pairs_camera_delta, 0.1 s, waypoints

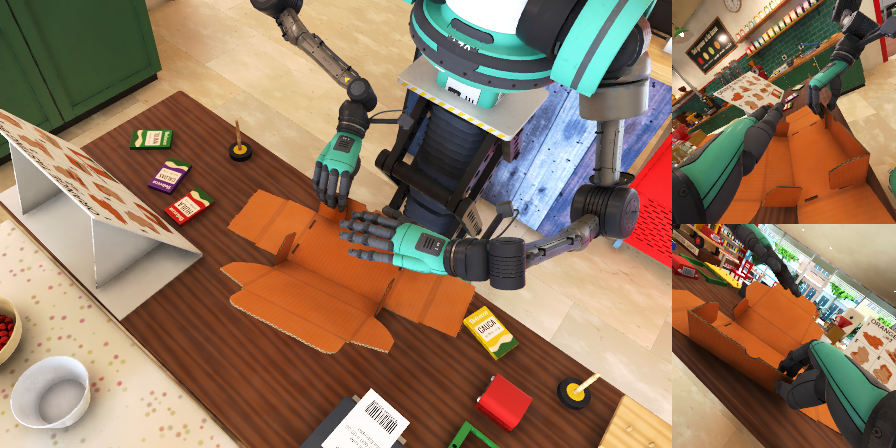R 9 -45 1052, -13 86 50, -33 44 -84, 2, tips 18 43 122, 23 61 126, 5 58 125, -12 55 122, -28 57 109. L 102 54 904, -32 33 88, 84 53 11, 30, tips 56 -104 74, 27 -144 96, 4 -153 102, -18 -145 97, -40 -121 88. Base. Camera 1750, 6 -60 -80

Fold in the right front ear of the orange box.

R: position x=-6 y=+7 z=-4 rotation rx=+7.9 ry=+5.2 rz=-3.2 grip=-2 thumb thumb_x=+1 thumb_y=+31 thumb_z=-17 index index_x=-3 index_y=-24 index_z=-10 middle middle_x=+0 middle_y=-11 middle_z=-6 ring ring_x=+1 ring_y=-6 ring_z=-2 little little_x=+0 little_y=+1 little_z=+0 | L: position x=-23 y=+15 z=+12 rotation rx=+4.4 ry=+2.9 rz=+3.2 grip=+1 thumb thumb_x=+0 thumb_y=+0 thumb_z=+0 index index_x=+0 index_y=+0 index_z=+0 middle middle_x=+0 middle_y=+0 middle_z=+0 ring ring_x=+0 ring_y=+0 ring_z=+0 little little_x=-1 little_y=-2 little_z=-3 | base forward=+0 left=+0 turn_left=+0.0
